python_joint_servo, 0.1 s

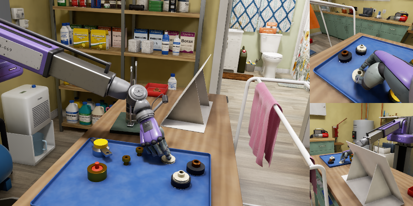R joints -5 71 188 -49 -49 123, 816 -34 28, 52 8 -85, 16 -99 0, 0, tips 15 34 121, 16 64 122, 6 34 82, -8 30 74, -17 31 65. Torso joints 705. Base. Camera 908 -838 503, -17 92 -34, 98 19 5
arm.servo_j([-0.089, 1.245, 0.188, -0.858, -0.854, 2.153])
arm.gripper.move(0.000)
arm.move_thumb(0.015, 0.034, 0.121)
arm.move_index(0.016, 0.064, 0.122)
arm.move_middle(0.006, 0.034, 0.082)
arm.move_ring(-0.008, 0.030, 0.074)
arm.move_little(-0.017, 0.031, 0.065)
torso.move(0.705)
base.move(0.000, 0.000, 0.000)

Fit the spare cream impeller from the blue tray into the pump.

arm.move_thumb(0.016, 0.040, 0.119)
arm.move_index(0.017, 0.058, 0.121)
arm.move_middle(0.007, 0.033, 0.078)
arm.move_ring(-0.008, 0.029, 0.070)
arm.move_little(-0.016, 0.030, 0.061)
